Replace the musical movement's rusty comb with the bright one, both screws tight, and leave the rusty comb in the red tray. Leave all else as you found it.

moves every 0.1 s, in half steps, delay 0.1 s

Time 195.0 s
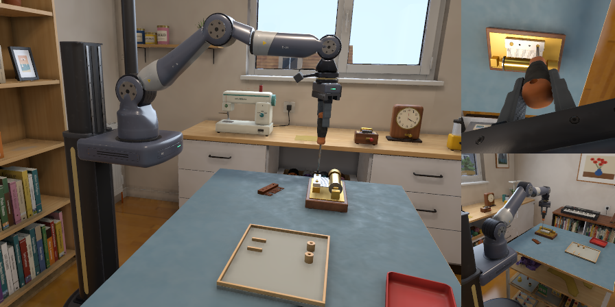C515 R569550522500600500491500600031e488478543

R497504495500576500500
R495504495500576500500
R495504495500576500500
R495504497499578502500
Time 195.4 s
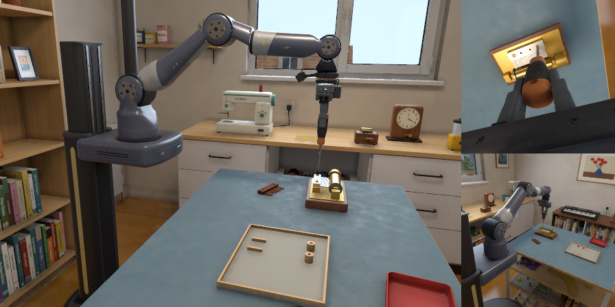C515 R569550521500600500545499589031e488477543

R495504497499578502500
R495506495500578500500
R493504496500576500500
R493502498500576500500
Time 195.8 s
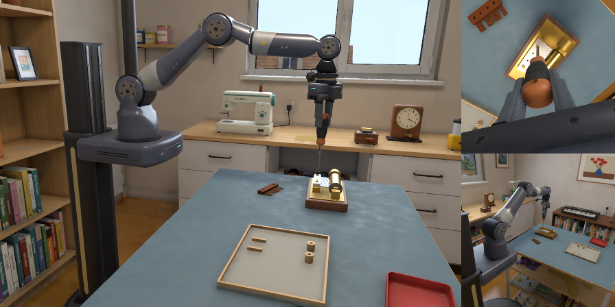C515 R568550520500600500587500550031e488477543

R493502498499578502500
R493502498501574502500
R494502500500548500500
R496502499
